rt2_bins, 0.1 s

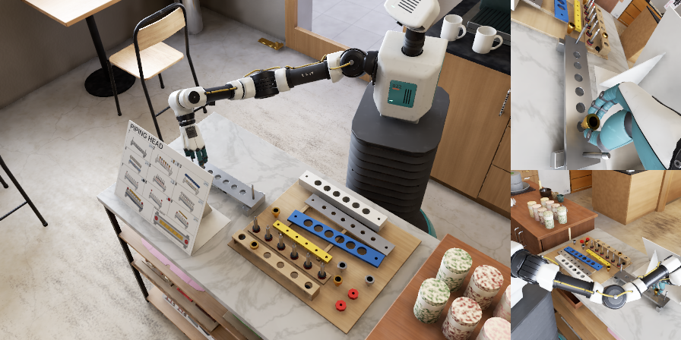R 426 -631 898, 0 0 -100, 74 68 0, 22, tips 15 27 124, 24 64 125, 6 63 126, -10 43 56, -22 42 51. Base. Camera 1489 112 2160, -62 -31 -73, -39 92 -6

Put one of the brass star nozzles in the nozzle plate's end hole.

0 129 128 122 128 127 128 237 128 128 128 128 128 128 128 128 128 128 128 128 128 128 128 128 128 128
